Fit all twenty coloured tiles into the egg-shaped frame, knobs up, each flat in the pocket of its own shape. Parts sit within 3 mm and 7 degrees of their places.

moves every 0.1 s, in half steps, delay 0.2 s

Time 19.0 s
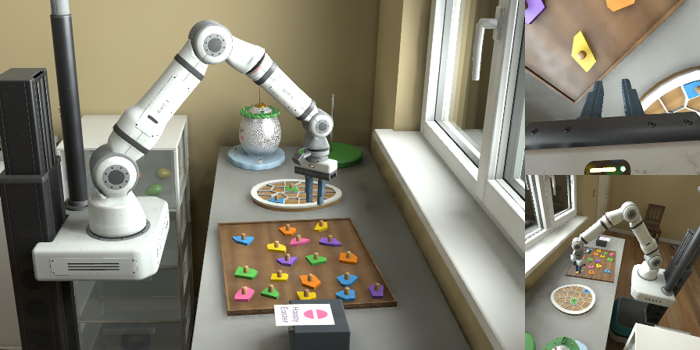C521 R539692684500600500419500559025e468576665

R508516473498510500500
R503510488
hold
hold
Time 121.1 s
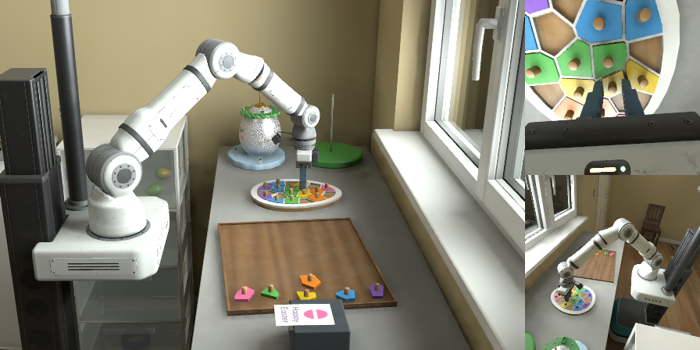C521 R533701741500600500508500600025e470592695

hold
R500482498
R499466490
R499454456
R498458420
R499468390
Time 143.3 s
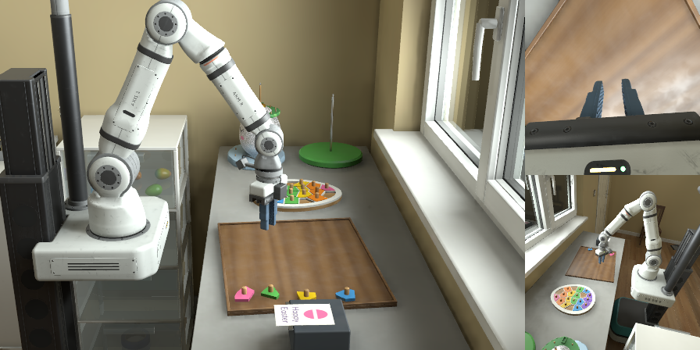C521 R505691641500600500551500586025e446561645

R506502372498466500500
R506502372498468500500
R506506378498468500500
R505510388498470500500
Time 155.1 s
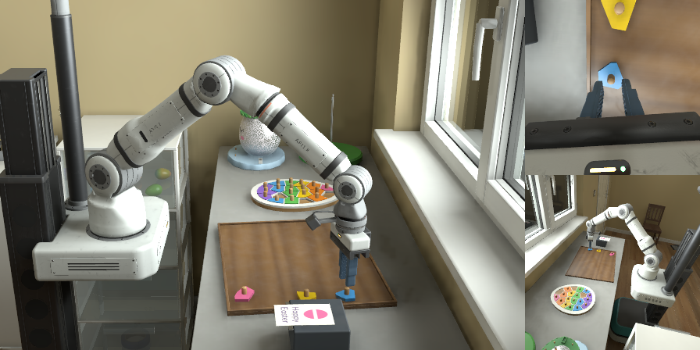C521 R548696581500600500471500596025e476588615

hold
R500508500
R500518500
R500524500
R500526500
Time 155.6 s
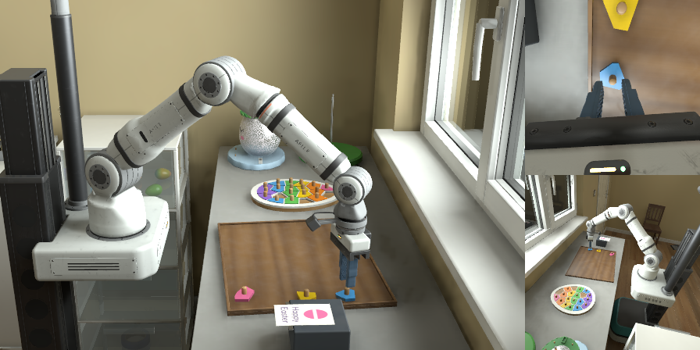C521 R548696581500600499471501596025e477589615

R500522502
R500516502
R500506500
hold
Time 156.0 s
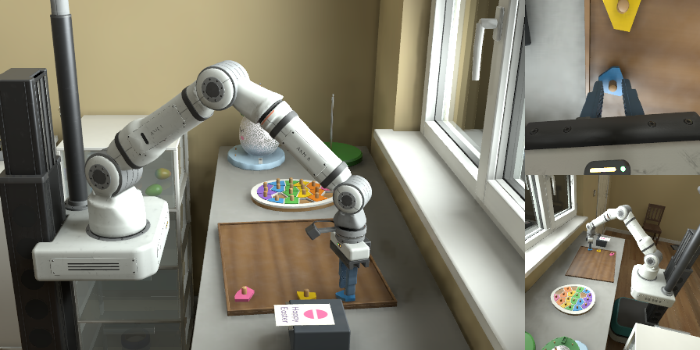C521 R548701581500600500471500596025e478591614

R500498500500500500475
hold
hold
hold
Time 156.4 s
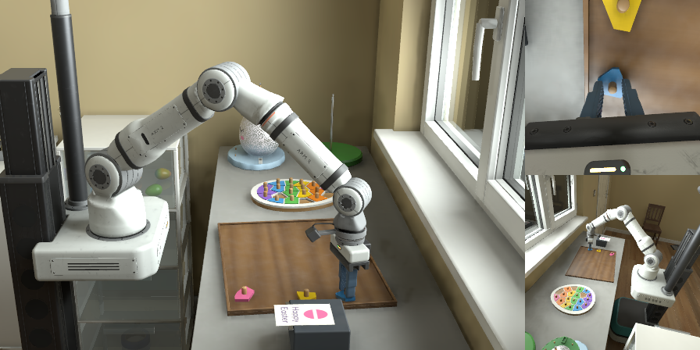C521 R548702581500600500471500596025e479592614

hold
hold
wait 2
R500484500
R498466506
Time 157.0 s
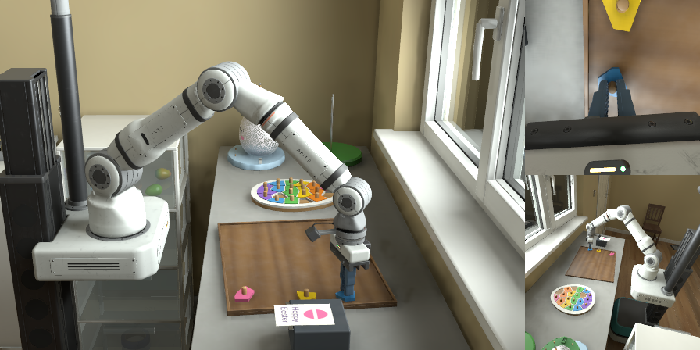C521 R548702581500600500471500596011e479592614

R492450531500508500500
R483446563500518500500
R477452592500528500500
R471468612500536500500
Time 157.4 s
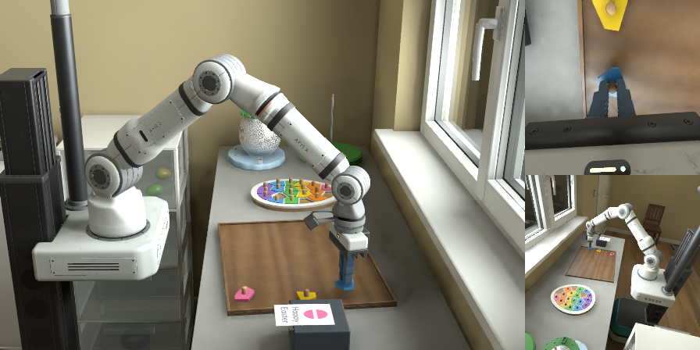C521 R548695585500600499475501597011e476588616

R468484622500542500500
R466492624502542500500
R466496622502542500500
R468498622502542500500
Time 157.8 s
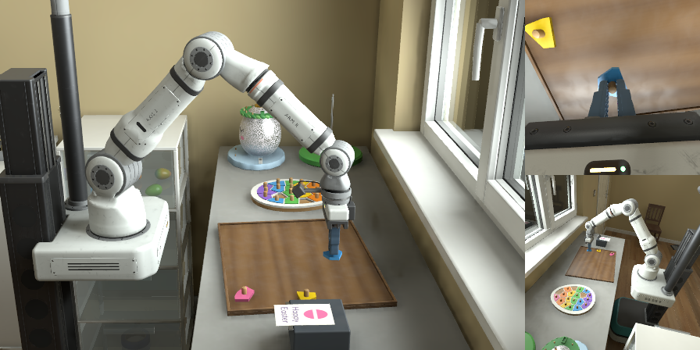C521 R542689609501600499501501600011e470577629

R468500624502542502500
R468500622502542500500
R468500622500542500500
R468500622500542500500
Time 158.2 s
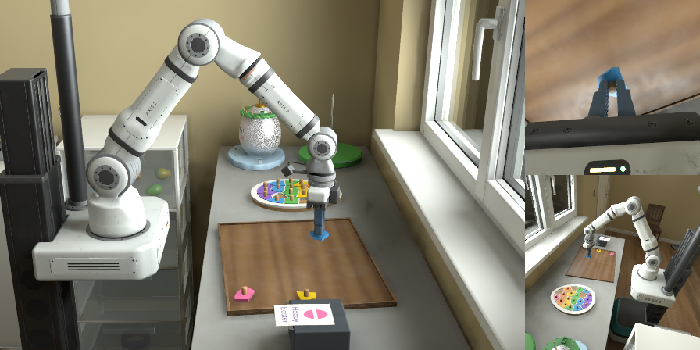C521 R536689635500600500531500595011e465572641

R468498624502542500500
R468498622502544500500
R468500622502544500500
R468500622502542500500
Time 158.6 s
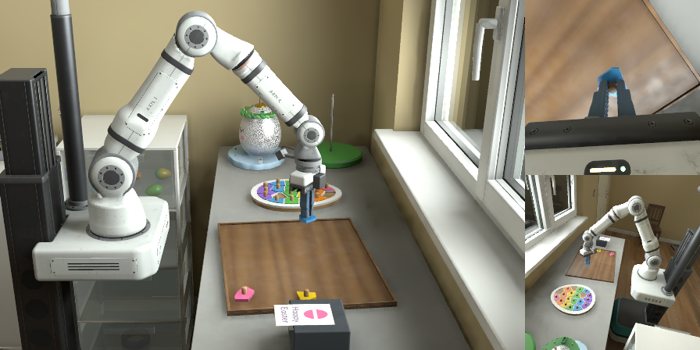C521 R530689661501600500558500581011e461569652

R468500622502542500500
R468500624502542500500
R470500624502542500500
R470502622502542500500
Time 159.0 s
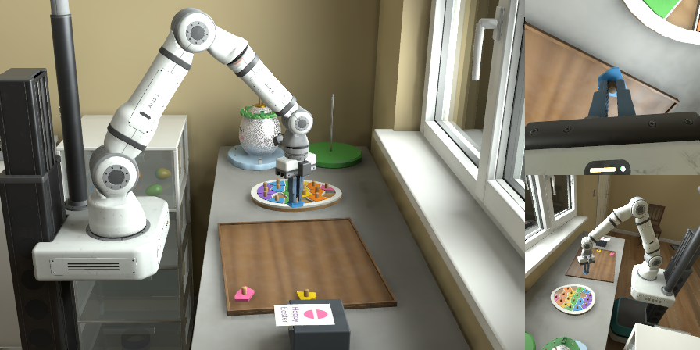C521 R523689687501600500580500560011e458568663

R471506616500540500500
R471508608500538500500
R477512590502532500500
R482516571502524500500
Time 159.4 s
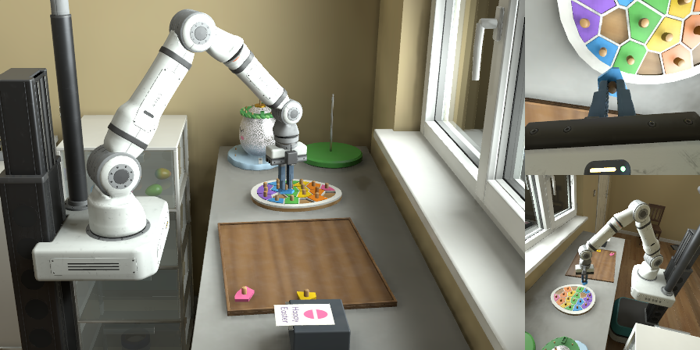C521 R518690712501600500594499534011e456570675

R488518547502516500500
R492516529
R497508514
hold
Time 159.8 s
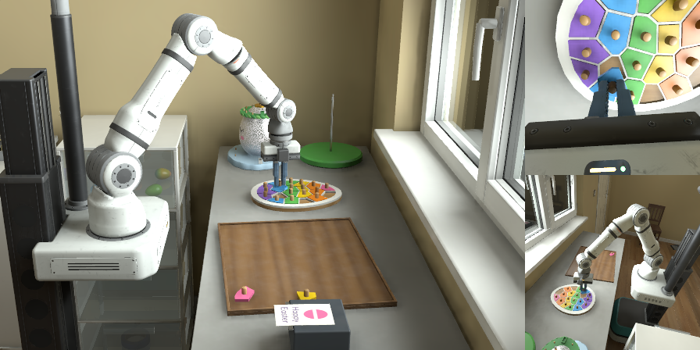C521 R514693725501600500598499519011e456574684

hold
hold
R500508498
R500518498
R500526500
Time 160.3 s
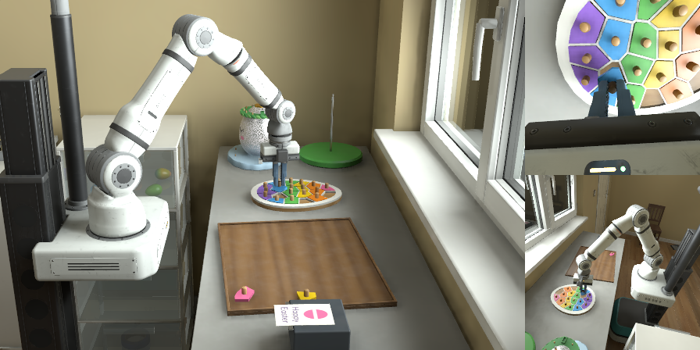C521 R514694727501600501598499519011e457575685

R500524500
R500520500
R500516500
R500512500
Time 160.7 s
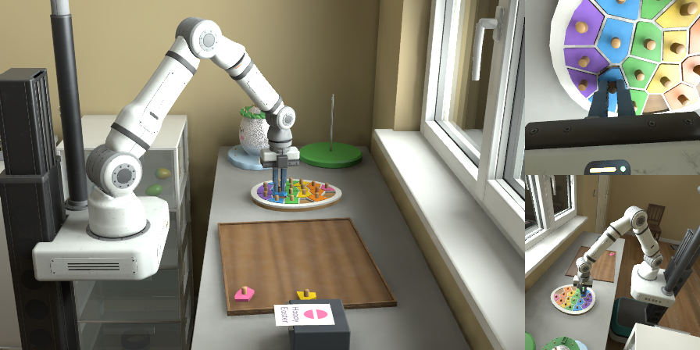C521 R514699726501600501598499519011e459577686

R500508500
R500504500
hold
hold
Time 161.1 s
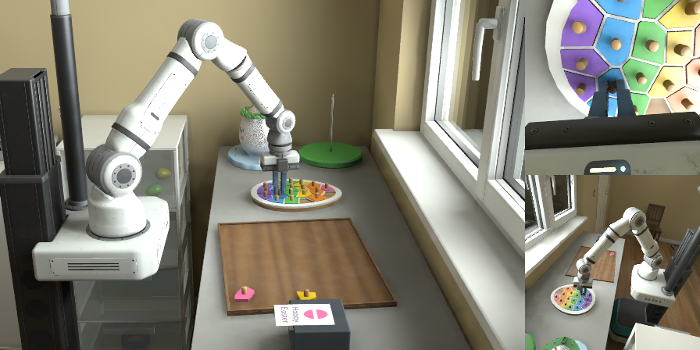C521 R514701726501600501598499519011e460578687

R500500500500502500514
hold
hold
hold
hold
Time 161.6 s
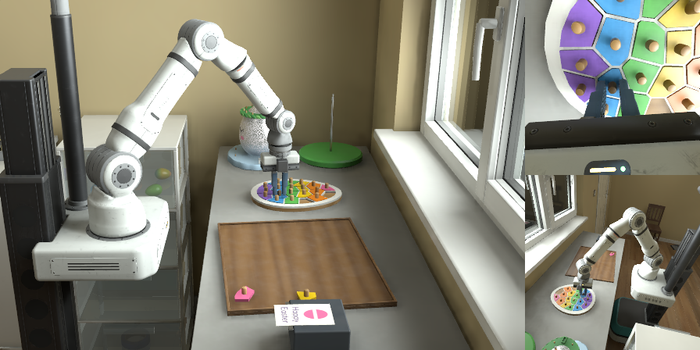C521 R514701726501600501598499518022e460578687

hold
R498484498
R499468492
R495458463
R489458431
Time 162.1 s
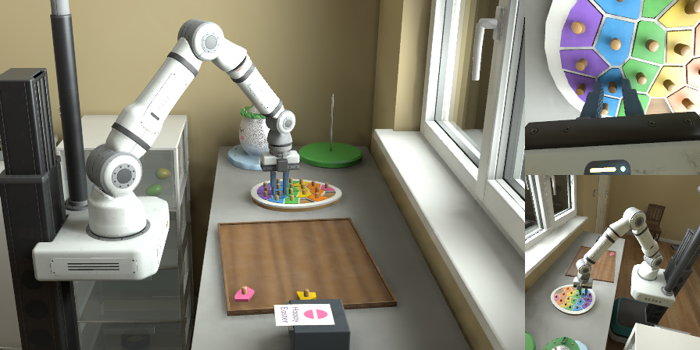C521 R514701726500600501598499518025e459578687

R486466401
R483478384
R481490378
R482494376
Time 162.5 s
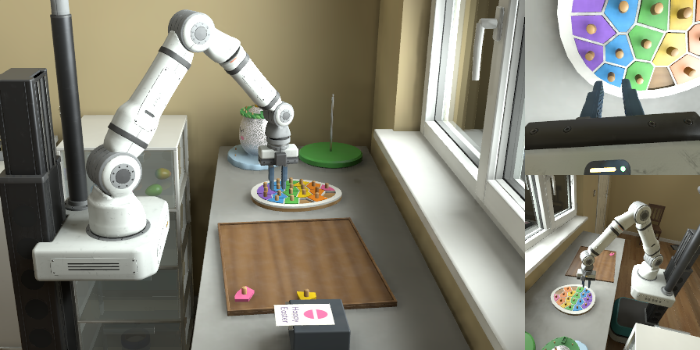C521 R512692714501600501598499518025e454570678

R482498376
R482500376
R482500376
R481498378
